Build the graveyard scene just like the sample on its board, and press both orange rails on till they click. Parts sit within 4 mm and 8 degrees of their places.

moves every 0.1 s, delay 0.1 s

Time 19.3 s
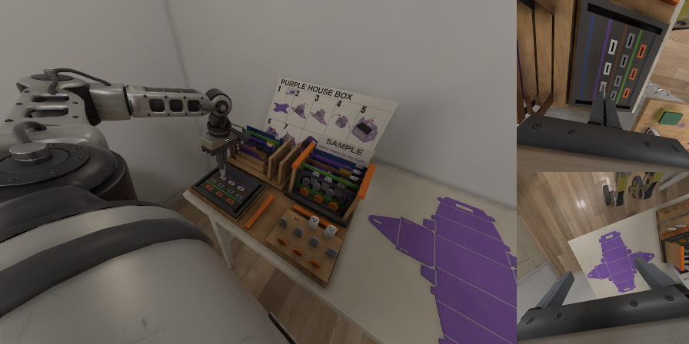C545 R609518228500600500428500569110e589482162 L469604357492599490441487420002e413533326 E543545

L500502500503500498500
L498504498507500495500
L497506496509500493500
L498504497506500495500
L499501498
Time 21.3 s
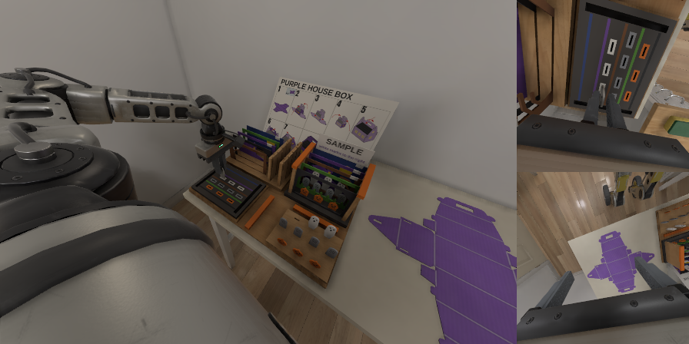C545 R609518228500600500428500569110e588482162 L468606355501600499440500420014e408532321 E543545

L502481499
L507474496
L516477489
L529488480
L539496474
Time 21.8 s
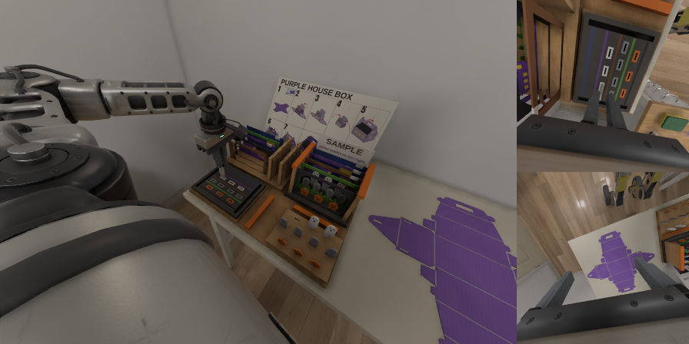C545 R609518228500600500428500569110e589482162 L471596353501600500440500420014e408531321 E543545

L544500471500500501500
Re499500500 L545501470e532504525
L545502469e536501525
L545500470
L545501469
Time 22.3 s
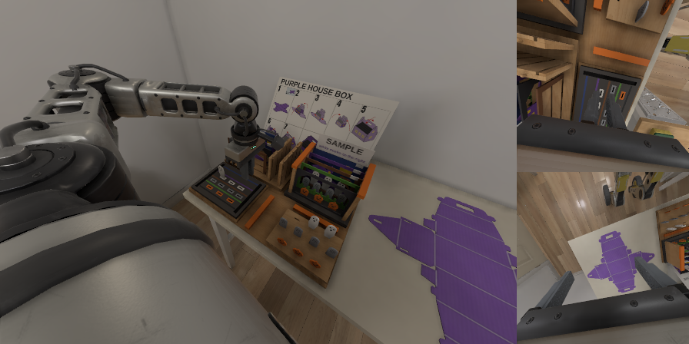C545 R609518228500600500428500569110e588482162 L495595337500600500440500420014e423533333 E543545

L545501469
L545502469
L545501469
L545501470
L543501471
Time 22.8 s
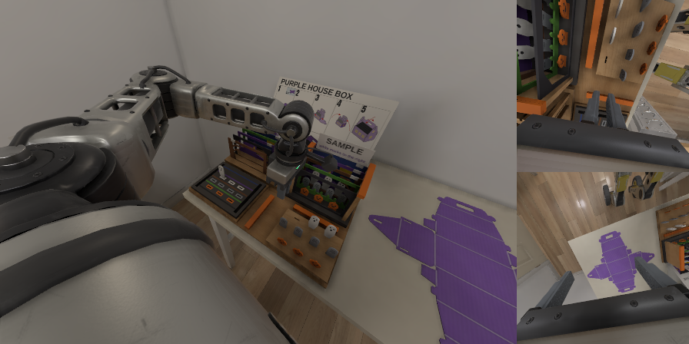C545 R609518228500600500428500569110e588482162 L519596320499600500440499420014e451536342 E543545

L539502473
L530505480
L517509488e521502497
L507508495
L502504499
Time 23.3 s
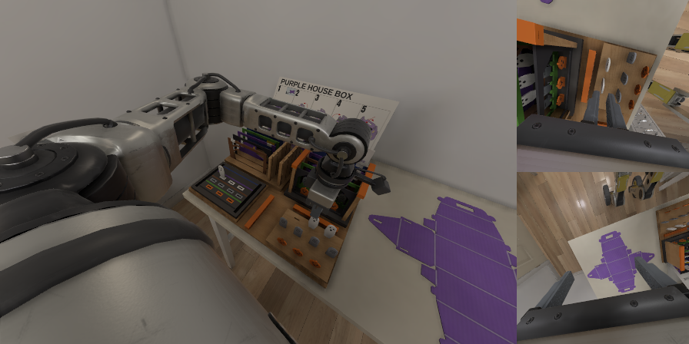C545 R609518228500600500428500569110e588482162 L537598307499600500440499420014e474539341 E543545

hold
hold
hold
hold
L500503500
L500507500
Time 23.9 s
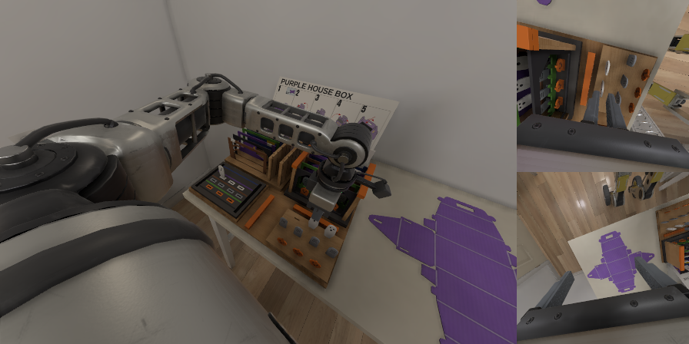C545 R609517228500600500428500569110e588482162 L538599307500600500440500420014e474539341 E543545

L500514500
L500517500
L500515500
L500510500
L500505500
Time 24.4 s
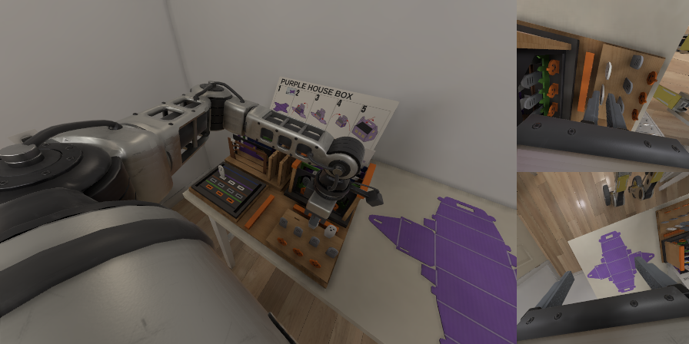C545 R609517228500600500428500569110e588482162 L538606307500600500440499420014e474542341 E543545

hold
hold
L500500500500499500486
hold
hold
hold
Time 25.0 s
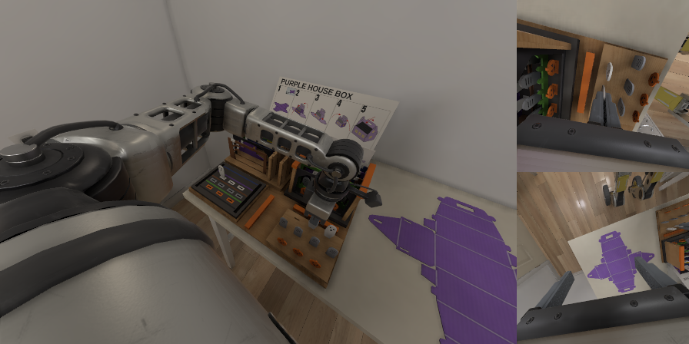C545 R609517228500600500428500569110e588482162 L538607307500600500441500419002e474543340 E543545

L500499499
L500494499
L499487499
L498480500
L496476503
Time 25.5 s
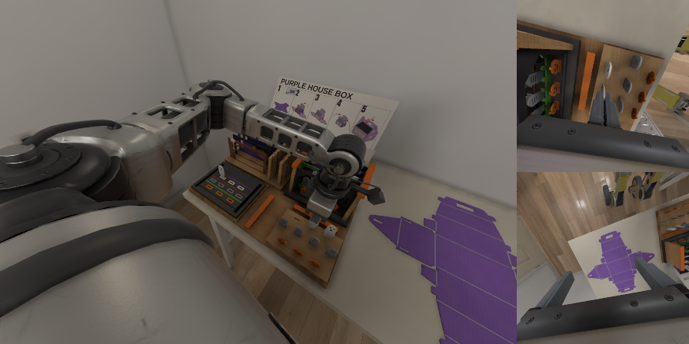C545 R609517228500600500428500569110e588482162 L538603307500600500441500419002e474542341 E543545

L487482511
L474491518499500501500
L464497524498500501500
L459499529498500502500
L457500531498500502500
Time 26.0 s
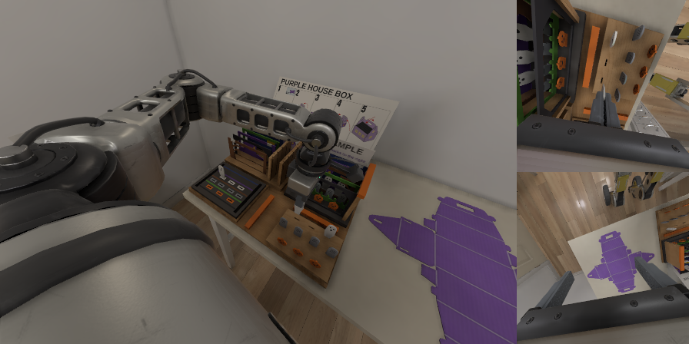C545 R609517228500600500428500569110e588482162 L525597316499600498441498419002e461538342 E543545

L456501530498501502500
L456501530498501502500
L456501531498500502500
L457500531498500502500
L457500530498500502500
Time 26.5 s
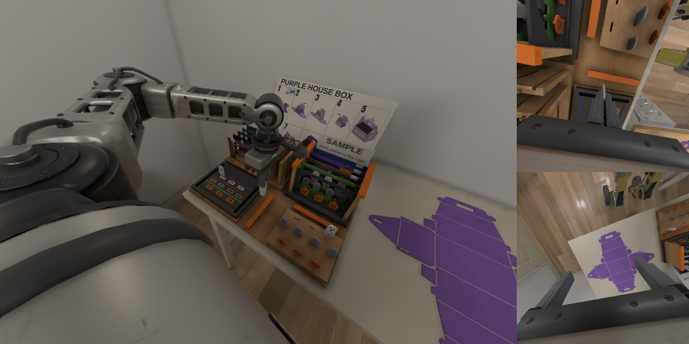C545 R609517228500600500428500569110e588482162 L501597333496600494440492420002e434536338 E543545

L457501530
L458501529499500502500
L465504525498500502500
L474508519
L485511511
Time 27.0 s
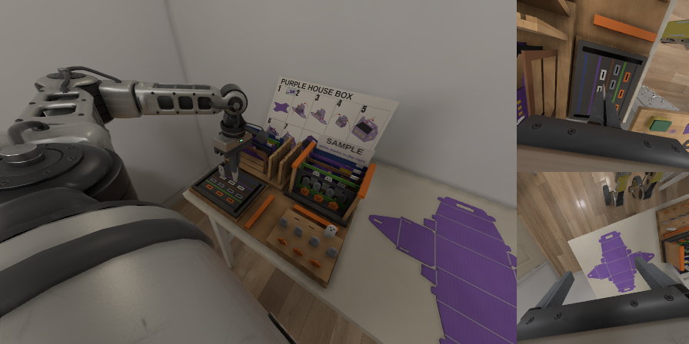C545 R609517228500600500428500569110e588482162 L480598348493599490441488420002e417534329 E543545

L494512504
L498508501
hold
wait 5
L501503500
L501505500
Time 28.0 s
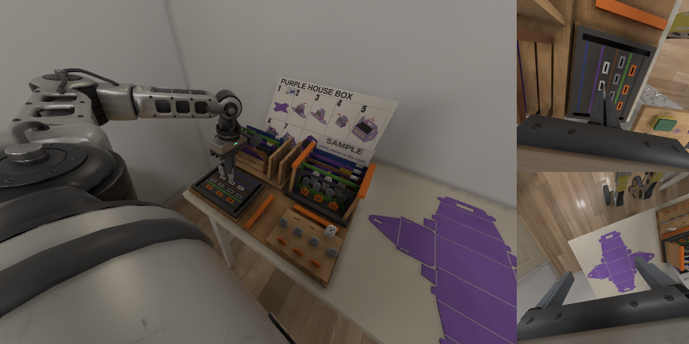C545 R609517228500600500428500569110e588482162 L477602350493599490441488420002e416534328 E543545

L501504501
L501501502
L502501502
L502501502
L501501501501500499500
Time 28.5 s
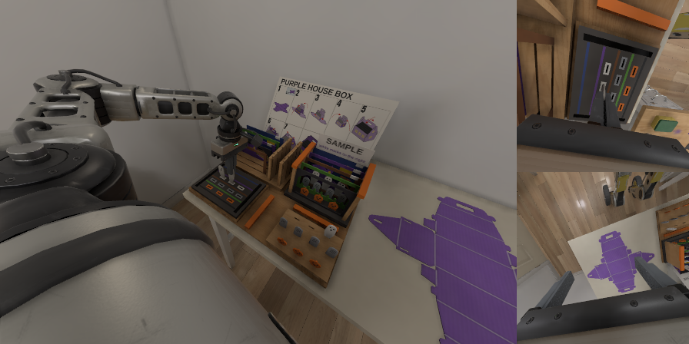C545 R609518228500600500428500569110e588482162 L478603351493599490441488420002e417534328 E543545

L500502500503500498500
L498505498506500495500
L497507496509500493500
L498504497506500495500
L499501498
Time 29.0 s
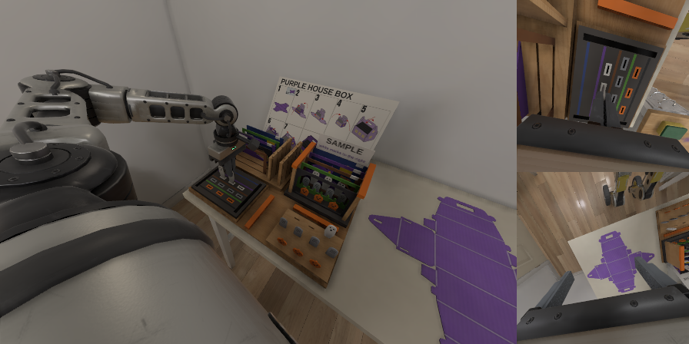C545 R609517228500600500428500569110e588482162 L477605350499600498440498420002e412533325 E543545

hold
hold
L500500500500500500512
hold
hold
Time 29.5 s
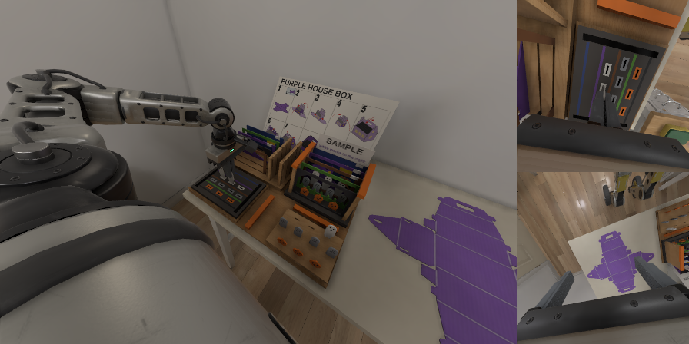C545 R609517228500600500428500569110e588482162 L477606350500600500440500420006e411533324 E543545

hold
L500499500
L500494500
L500488499
L503479498
L507474496
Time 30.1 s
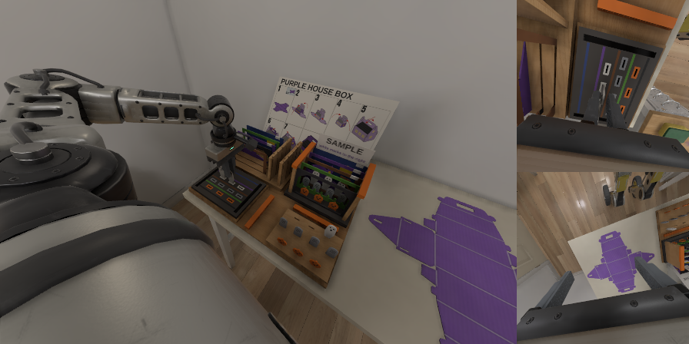C545 R609517228500600500428500569110e588482162 L477603349500600500440500420014e411533324 E543545

L517481488
L528490481
L536497476e525502520
L540500473e532501523
L541501472
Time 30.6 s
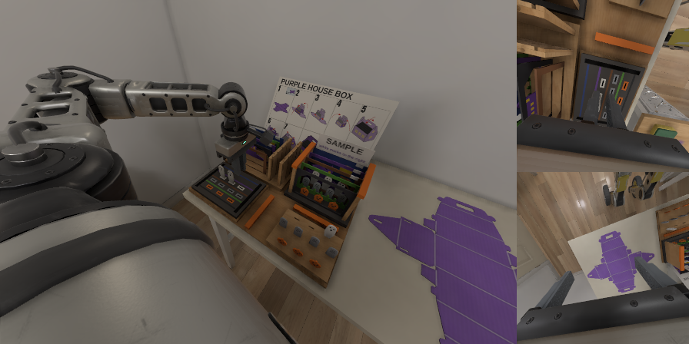C545 R609518228500600500428500569110e588482162 L488595342500600500440500420014e417534329 E543545

L541501472
L541501471
L541501471
L541501472
L542501472
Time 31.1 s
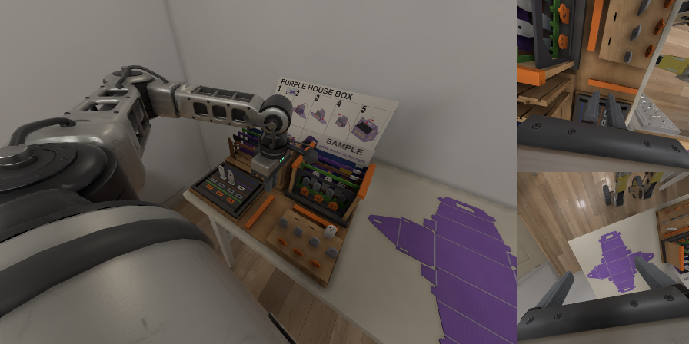C545 R609518228500600500428500569110e588482162 L511595326500600500440500420014e440536340 E543545

L542501472e553502506
L541501472
L541501472
L540501473
L536502475
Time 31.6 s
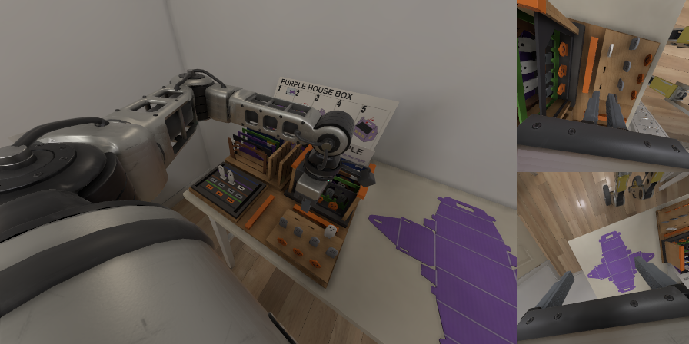C545 R609518228500600500428500569110e588482162 L534596310500600500440500420014e469538342 E543545

L530504479
L519507487
L509508494
L503506498
hold
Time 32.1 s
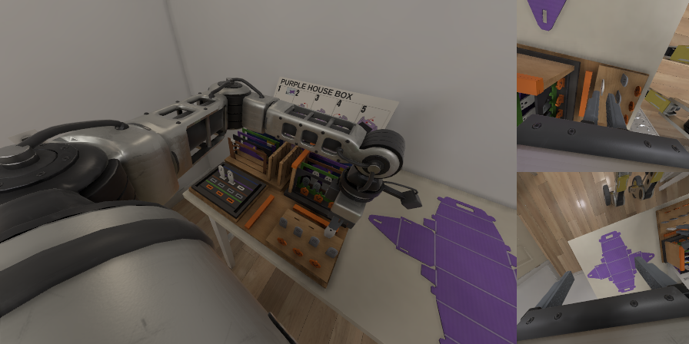C545 R609518228500600500428500569110e588482162 L547599301500600500440500420014e485541338 E543545

L500500500500500500500
hold
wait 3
L500499501
hold
hold
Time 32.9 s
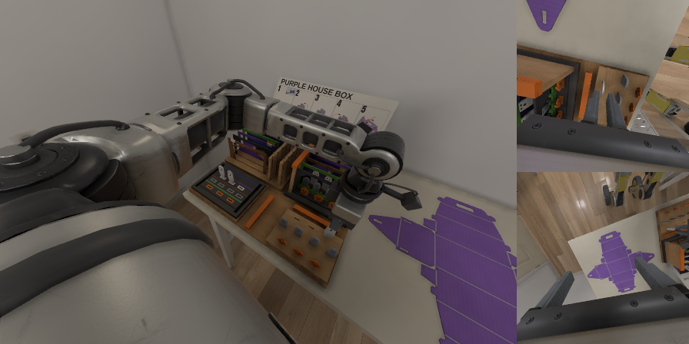C545 R609518228500600500428500569110e588482162 L547599301500600500440500420014e485541338 E543545

hold
L500504500
L500508500
L500514500
L500518499
L500515500
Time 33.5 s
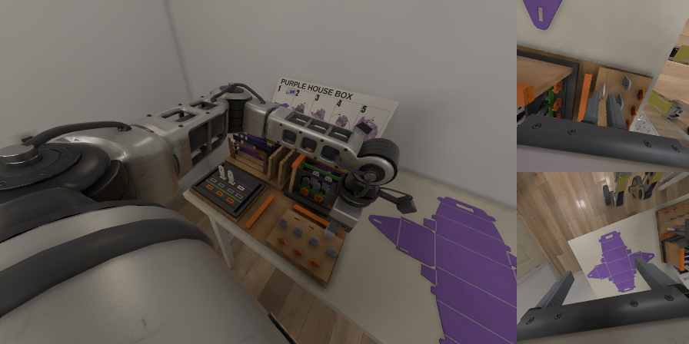C545 R609518228500600500428500569110e588482162 L547603301500600500440500420014e485542338 E543545

L500510500
L500505500
hold
hold
L500500500500500500486
hold
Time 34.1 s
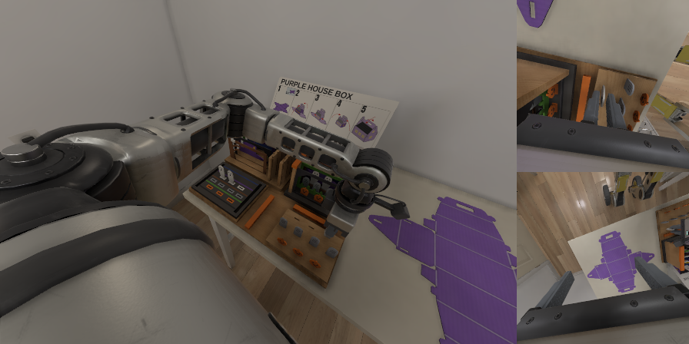C545 R609518228500600500428500569110e588482162 L547607301500600500440500420014e485545337 E543545

hold
hold
L500496500
L500490500
L499483500
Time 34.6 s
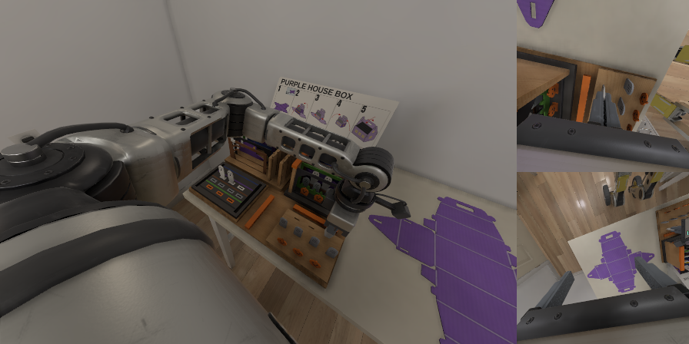C545 R609518228500600500428500569110e588482162 L547606301500600500440500420002e485545337 E543545

L498478501
L491480506
L480487515499500501500
L468494523498500501500
L460498528498500502500e453494509
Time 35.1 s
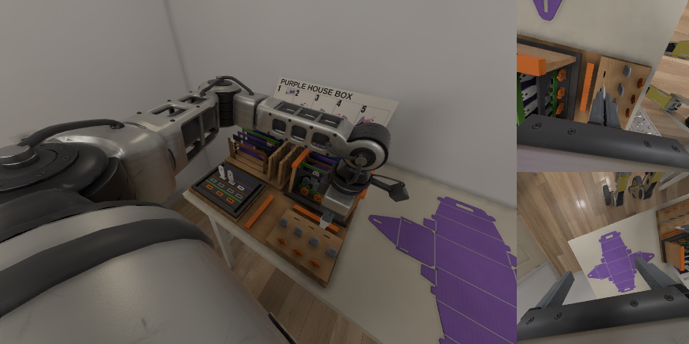C545 R609518228500600500428500569110e588482162 L541597305499600499440499420002e480540340 E543545

L457500530498500502500e449493506
L456501530498500502500
L456501530498500502500
L456501531498500502500
L456501531498500502500
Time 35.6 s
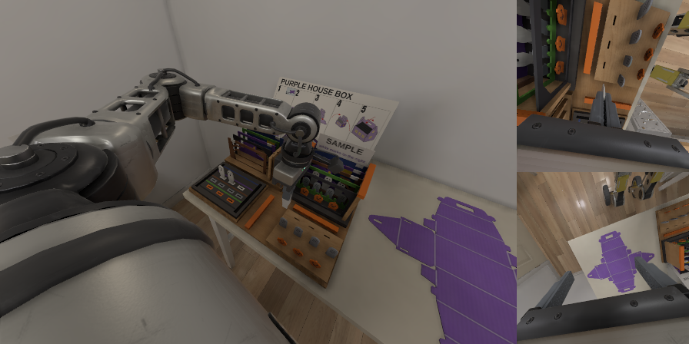C545 R609518228500600500428500569110e588482162 L517597322497600495441494420002e452537342 E543545

L456500531498500502500
L457500531498500502500
L457501530498500502500
L461503527
L468506522499500501500
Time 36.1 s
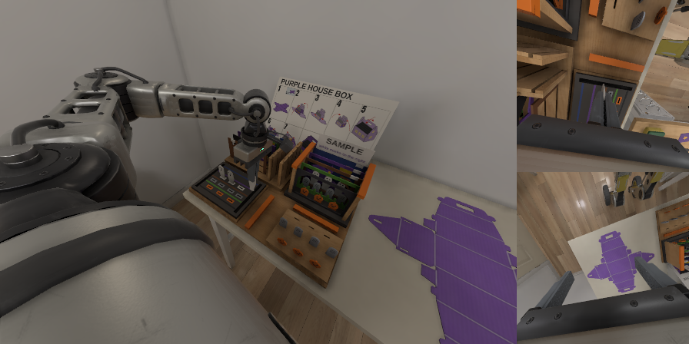C545 R609518228500600500428500569110e588482162 L493597339494599491441489420002e427535335 E543545

L479509515
L490512508500500501500
L497511503
hold
hold
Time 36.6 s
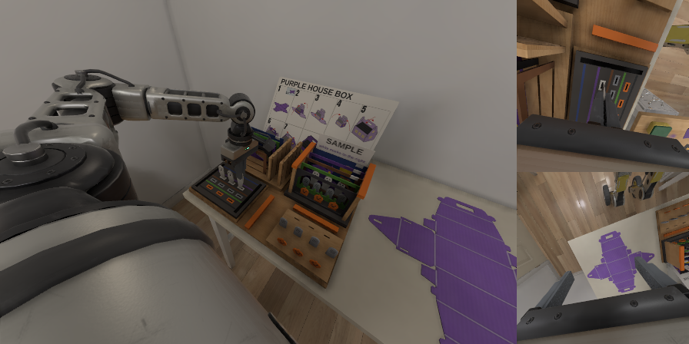C545 R609518228500600500428500569110e588482162 L485602344493599490441488420002e421535331 E543545

hold
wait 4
L500503500
L501505500
hold
L501501501
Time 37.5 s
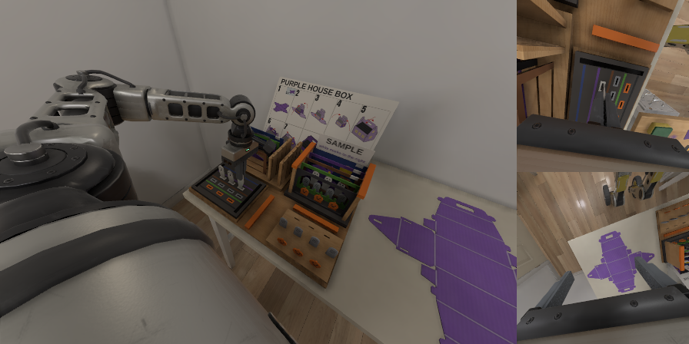C545 R609518228500600500428500569110e588482162 L486603344493599490441488420002e421535331 E543545

L502501502
L502501503
L500502502501500499500
L499502500503500498500
L498505498507500495500
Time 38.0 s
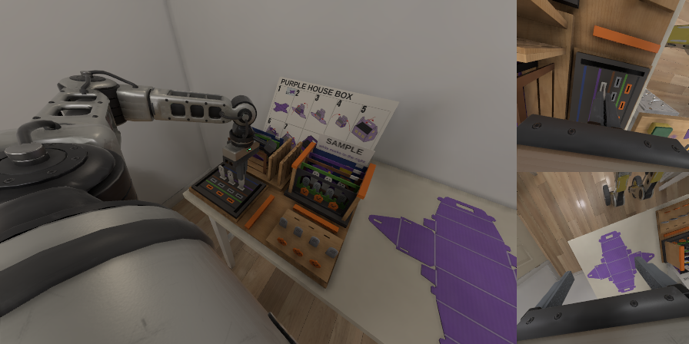C545 R609518228500600500428500569110e588482162 L486604345493599490441487420002e422536332 E543545

L497506496509500493500
L498504497506500495500
hold
hold
hold
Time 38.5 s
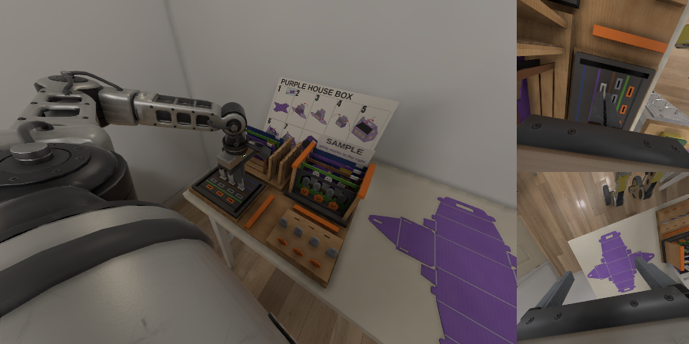C545 R609518228500600500428500569110e588482162 L485606344500600500440500420002e416535328 E543545

L500500500500500500512
hold
hold
hold
L500498500
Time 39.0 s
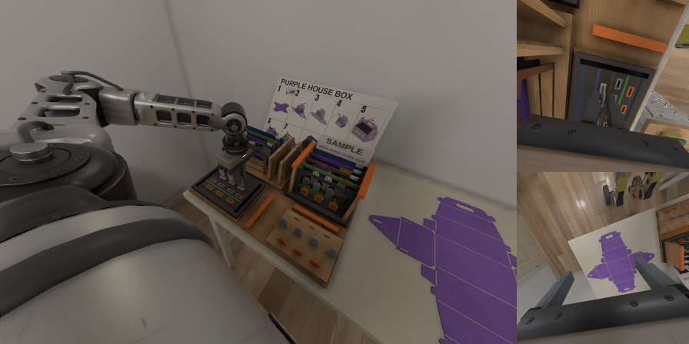C545 R609518228500600500428500569110e588482162 L485606343500600500440500420014e416535328 E543545

L500493500
L500486500
L503479496
L508475491
L518484481
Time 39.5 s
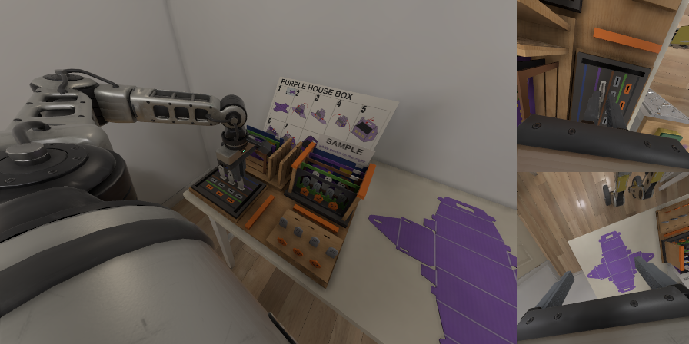C545 R609518228500600500428500569110e588482162 L486600343500600500440500420014e416534328 E543545

L528496471e522500516
L533503465
L536505462
L537507460
L536507461
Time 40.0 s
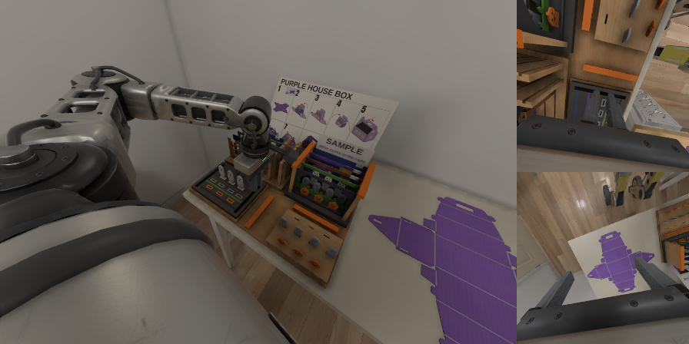C545 R609518228500600500428500569110e588482162 L500597327500600500440500420014e429535336 E543545

L533507464
L528508469
L519509481
L509510490
L503507496
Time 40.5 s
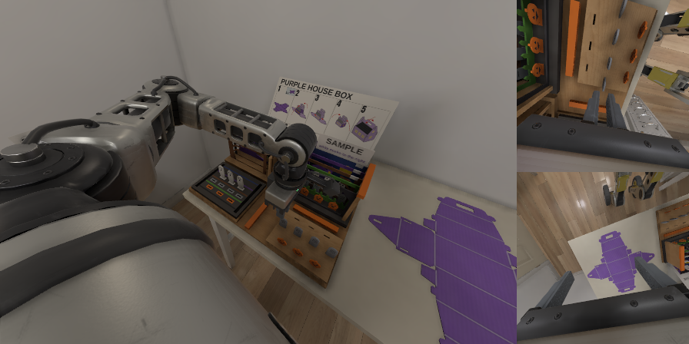C545 R609518228500600500428500569110e588482162 L516601310500600500440500420014e452541342 E543545

hold
hold
hold
L500506501
L500512500
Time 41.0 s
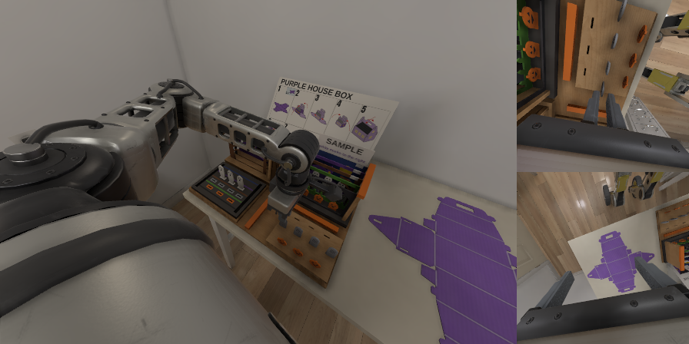C545 R609518228500600500428500569110e588482162 L517603309500600500440500420014e453542342 E543545

L500515500
L500514500
L500508500
L500502500
hold
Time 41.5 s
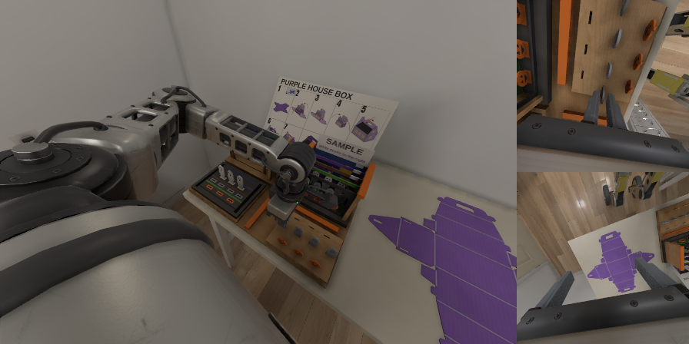C545 R609518228500600500428500569110e588482162 L517609309500600500440500420014e454545341 E543545

L500500500500500500486
hold
hold
hold
L500497500
L500491500e501493501
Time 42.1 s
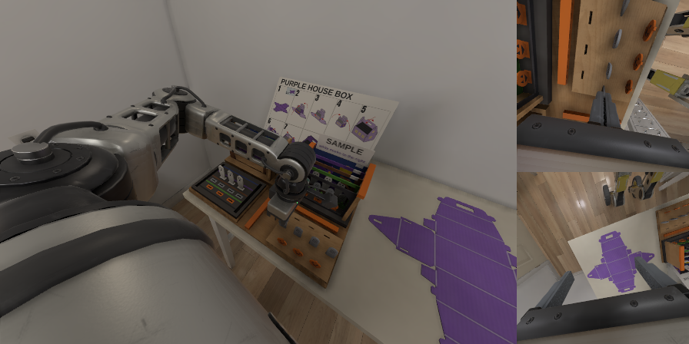C545 R609518228500600500428500569110e588482162 L517609309500600500440500420002e454545341 E543545

L499484500e498489502
L499478501
L493479506
L482486514499500501500
L471494522498500501500
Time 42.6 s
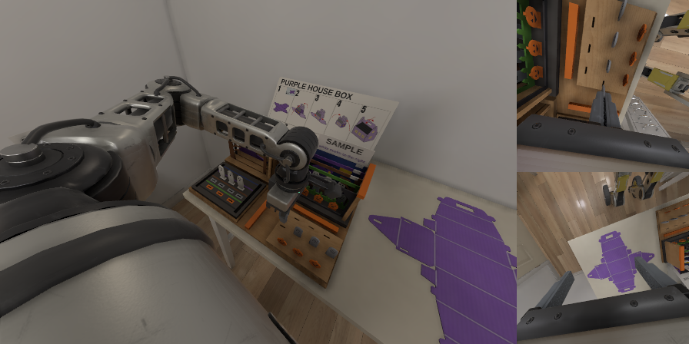C545 R609518228500600500428500569110e588482162 L516601310500600500440500420002e451540342 E543545

L464498528498500502500
L460500531498500502500
L459501532498500502500
L458501532498500502500
L458501532
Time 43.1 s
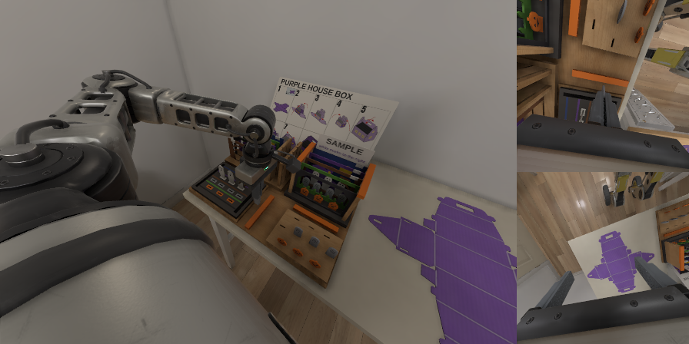C545 R609518228500600500428500569110e588482162 L497599325497600496440495420002e427536334 E543545

L459501532499500502500
L459500532498500502500
L459500532498500502500
L459501531498500502500
L464503528
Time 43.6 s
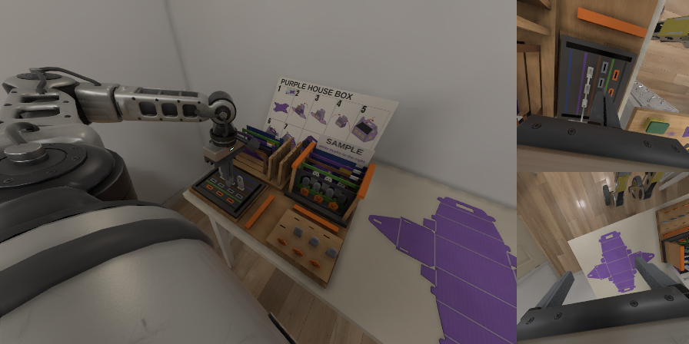C545 R609518228500600500428500569110e588482162 L474600343495600492441491420002e410532323 E543545

L472506523499501501500
L481509515499501501500
L491512507
L497510502
L500505500
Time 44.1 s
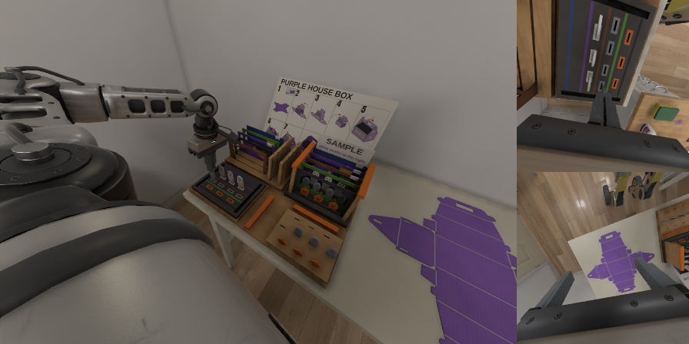C545 R609518228500600500428500569110e588482162 L461603353493599490440488421002e407531319 E543545

hold
hold
L500500500
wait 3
L500502500
L501505500
L501504501
